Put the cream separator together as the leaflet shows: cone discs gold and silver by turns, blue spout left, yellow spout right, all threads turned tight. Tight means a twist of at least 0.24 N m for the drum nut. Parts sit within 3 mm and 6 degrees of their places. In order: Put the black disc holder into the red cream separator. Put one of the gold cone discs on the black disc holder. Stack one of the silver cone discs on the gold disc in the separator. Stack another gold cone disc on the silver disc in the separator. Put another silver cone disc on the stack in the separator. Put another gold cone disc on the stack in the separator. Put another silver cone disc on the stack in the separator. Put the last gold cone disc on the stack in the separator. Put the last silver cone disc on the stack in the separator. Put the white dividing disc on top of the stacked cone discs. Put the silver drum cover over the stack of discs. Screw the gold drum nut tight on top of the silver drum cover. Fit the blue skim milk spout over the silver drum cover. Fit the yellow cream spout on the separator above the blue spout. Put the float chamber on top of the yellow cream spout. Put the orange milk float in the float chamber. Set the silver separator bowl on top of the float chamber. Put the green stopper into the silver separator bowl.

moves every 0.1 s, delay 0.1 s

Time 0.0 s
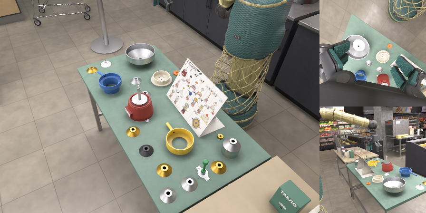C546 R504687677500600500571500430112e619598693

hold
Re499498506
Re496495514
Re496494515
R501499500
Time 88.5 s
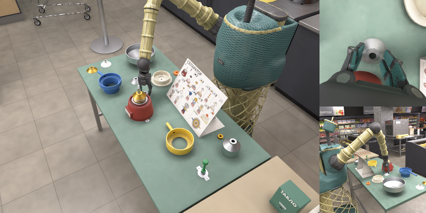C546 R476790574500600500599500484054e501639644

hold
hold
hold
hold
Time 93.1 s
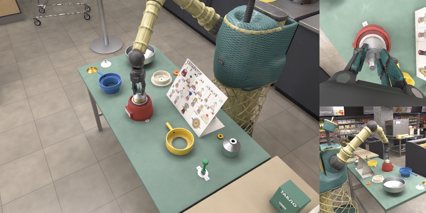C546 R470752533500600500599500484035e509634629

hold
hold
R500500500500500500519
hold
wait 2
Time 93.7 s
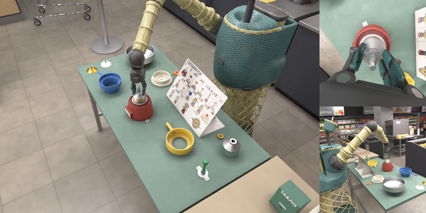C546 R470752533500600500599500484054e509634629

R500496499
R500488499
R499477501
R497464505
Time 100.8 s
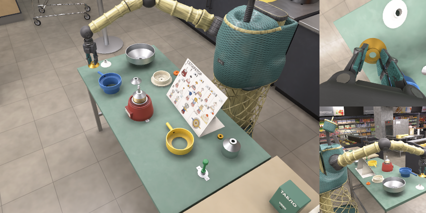C546 R380767630499600500599501484035e482670680

R536480460
R535482461
R535482461
R536483460
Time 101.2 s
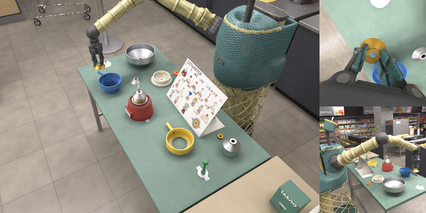C546 R395759613499600500599501484035e488658678

R536482460e510479490
R536482460
R535482461
R535483460
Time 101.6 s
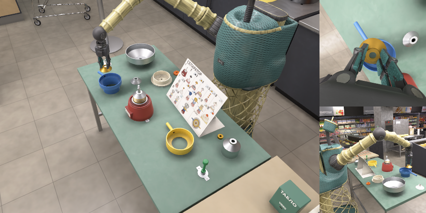C546 R411752597499600500599501484035e492648672

R535482460e511482485
R536483461
R535483462
R535483461
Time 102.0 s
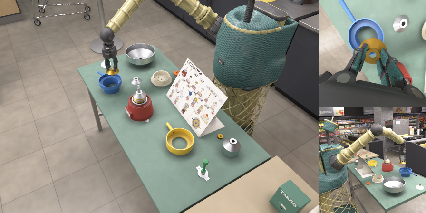C546 R426745581500600500599501484035e498640665

R536482460e512485481
R536483461e511486481
R535483462e512486480
R535483461
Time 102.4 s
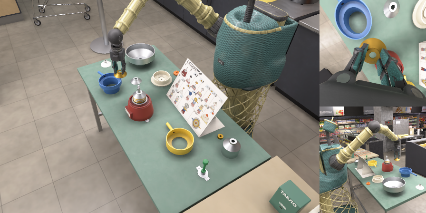C546 R442738564500600500599501484035e503633656

R535483461
R535482461
R535483461
R535484462e513491477
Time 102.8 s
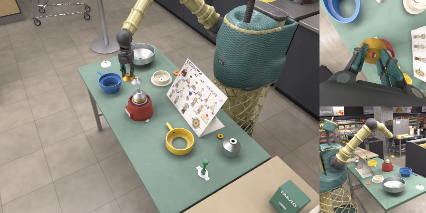C546 R457730547499600500599501484035e511627645

R535488462e511494478
R531495466
R520506478
R509513490
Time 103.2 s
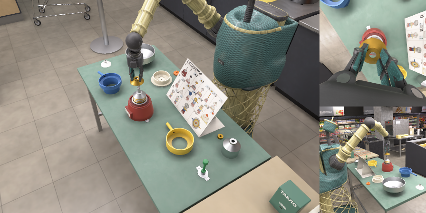C546 R470728534499600501599501484035e515625635

R502511498
R500506500
hold
hold
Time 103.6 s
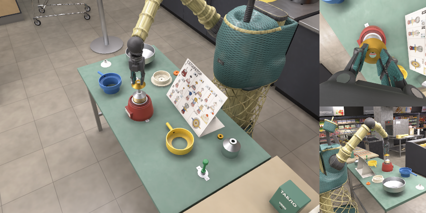C546 R470732533500600500599500484035e514626634

hold
hold
hold
hold
R500500500
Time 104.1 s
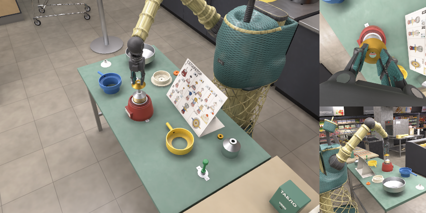C546 R470732533500600500599500484035e514626634

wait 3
R500510500
R500522500
R500531500
R500532499
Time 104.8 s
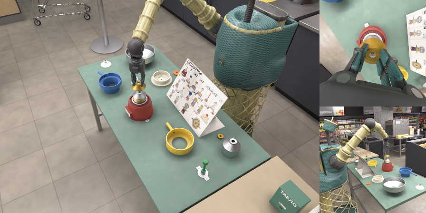C546 R470738533500600500599500484035e512629632

R501529500
R501523500
R501515500e494507499
R500506500e496505501
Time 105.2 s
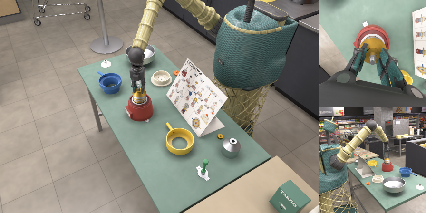C546 R470750533500600500599500484035e510633629

R500501500e499501501
hold
hold
hold
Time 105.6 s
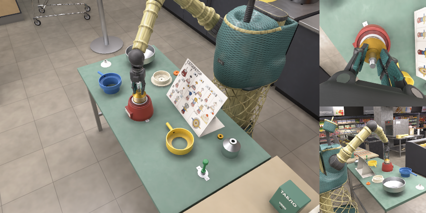C546 R470750533500600500599500484035e510633629

R500500500500500500519
hold
hold
hold
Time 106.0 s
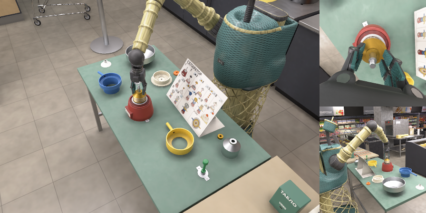C546 R470750533500600500599500484054e510633629

R500498500
R500490500
R500479501
R500466505
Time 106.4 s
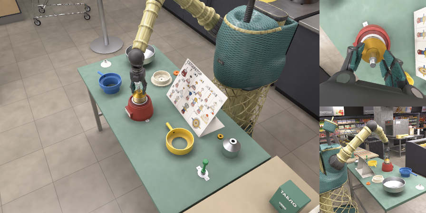C546 R470748533500600500599500484054e511631631

R499460512
R497469527
R494484540e501489540
R493502547
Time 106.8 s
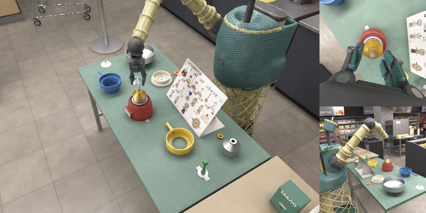C546 R469734541499600500599501484054e514625643

R492515548
R493524546
R494526544
R494528543e492506529
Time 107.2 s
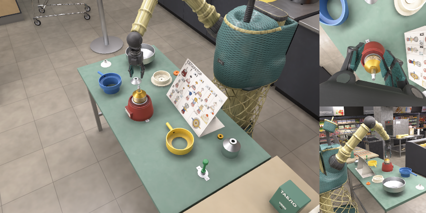C546 R466741561500600500599500484054e511625657

R494530542
R494531542
R494530541
R494530542
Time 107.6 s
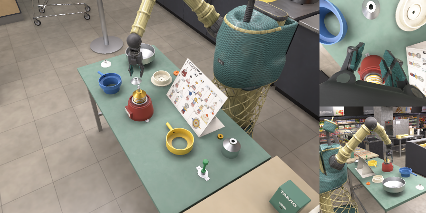C546 R463754580500600500599500484054e508628669

R494530542e493511526
R494530542
R494530542
R495530539
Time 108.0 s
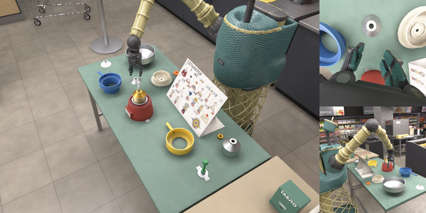C546 R459767598500600500599500484054e505633679

R496529534
R497524522
R499518510
R500510502e495506500
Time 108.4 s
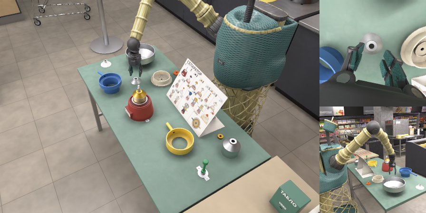C546 R458779610500600500599500484054e502637683

R501505500e497504501
Re499501500
hold
R500499499
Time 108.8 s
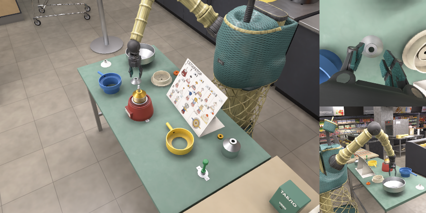C546 R458781611500600500599500484054e501638683

hold
R500500500
R500503500
R499506501
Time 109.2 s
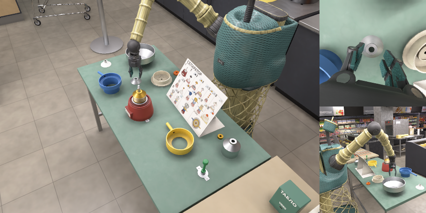C546 R458782611500600500599500484054e501638683

R498508501
R498508502
R498508501
R499509501
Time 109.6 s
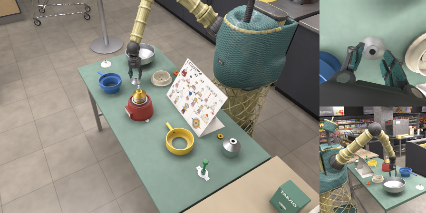C546 R456785612500600500599500484054e499640682

R500511500
R500511500
R500508499
R500504500
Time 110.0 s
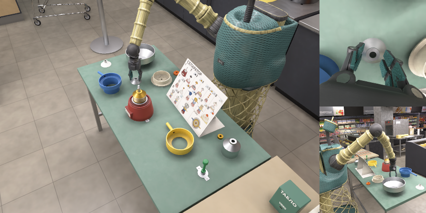C546 R456790612500600500599500484054e498642680

R500502500
hold
hold
R501499500500500500474
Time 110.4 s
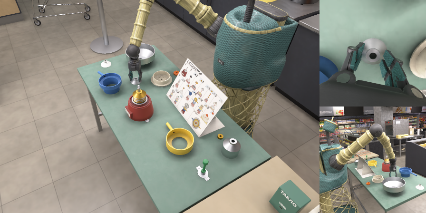C546 R456790612500600500599500484054e497642679

hold
hold
hold
hold
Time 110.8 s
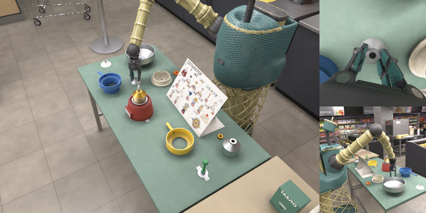C546 R457790612500600500599500484036e498642680

hold
R500500499500500500491
R500491499
R500479498
